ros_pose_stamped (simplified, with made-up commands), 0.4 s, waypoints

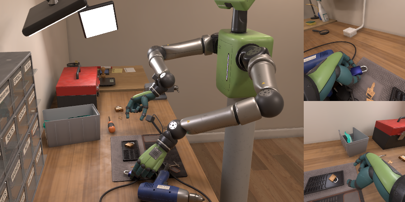R 561 116 106, 32 51 -80, 84 -54 0, 34, tips 15 13 124, 15 80 126, 7 44 74, -10 41 65, -21 39 59. L 604 451 21, 44 -32 -84, -58 -81 0, 16, tips 15 -24 125, 15 -68 126, 6 -43 74, -10 -40 66, -21 -39 60. Camera 739 1571 706, -16 -93 -34, -98 17 0
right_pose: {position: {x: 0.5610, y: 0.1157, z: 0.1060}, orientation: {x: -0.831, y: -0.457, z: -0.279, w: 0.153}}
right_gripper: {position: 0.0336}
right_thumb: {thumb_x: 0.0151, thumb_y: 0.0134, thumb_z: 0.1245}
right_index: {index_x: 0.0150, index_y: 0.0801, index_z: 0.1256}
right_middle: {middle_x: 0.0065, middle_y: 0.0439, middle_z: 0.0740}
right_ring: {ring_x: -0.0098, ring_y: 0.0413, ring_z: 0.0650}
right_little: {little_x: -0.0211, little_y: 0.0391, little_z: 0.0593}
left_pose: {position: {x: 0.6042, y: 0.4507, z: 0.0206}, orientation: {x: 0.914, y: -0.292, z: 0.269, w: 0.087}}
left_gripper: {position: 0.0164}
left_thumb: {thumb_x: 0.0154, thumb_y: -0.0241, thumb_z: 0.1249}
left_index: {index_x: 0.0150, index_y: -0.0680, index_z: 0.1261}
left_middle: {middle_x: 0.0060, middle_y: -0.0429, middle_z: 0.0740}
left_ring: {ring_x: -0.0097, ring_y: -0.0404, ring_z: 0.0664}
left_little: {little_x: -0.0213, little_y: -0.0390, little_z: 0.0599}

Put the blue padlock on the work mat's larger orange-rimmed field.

right_pose: {position: {x: 0.5386, y: 0.0317, z: 0.1287}, orientation: {x: -0.799, y: -0.489, z: -0.300, w: 0.181}}
right_gripper: {position: 0.0419}
right_thumb: {thumb_x: 0.0150, thumb_y: 0.0076, thumb_z: 0.1245}
right_index: {index_x: 0.0150, index_y: 0.0867, index_z: 0.1256}
right_middle: {middle_x: 0.0066, middle_y: 0.0440, middle_z: 0.0742}
right_ring: {ring_x: -0.0099, ring_y: 0.0402, ring_z: 0.0654}
right_little: {little_x: -0.0215, little_y: 0.0387, little_z: 0.0593}
left_pose: {position: {x: 0.6058, y: 0.4483, z: 0.0322}, orientation: {x: 0.914, y: -0.292, z: 0.269, w: 0.086}}
left_gripper: {position: 0.0000}
left_thumb: {thumb_x: 0.0164, thumb_y: -0.0403, thumb_z: 0.1201}
left_index: {index_x: 0.0177, index_y: -0.0528, index_z: 0.1212}
left_middle: {middle_x: 0.0061, middle_y: -0.0435, middle_z: 0.0699}
left_ring: {ring_x: -0.0096, ring_y: -0.0404, ring_z: 0.0618}
left_little: {little_x: -0.0204, little_y: -0.0401, little_z: 0.0555}
